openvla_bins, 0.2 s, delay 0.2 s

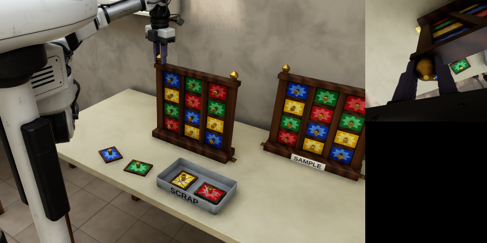R -83 -231 1172, -2 87 49, 71 35 -61, 26. Base. Camera 697, 2 -87 -49

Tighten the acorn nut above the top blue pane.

128 128 128 128 125 127 85 128 128 128
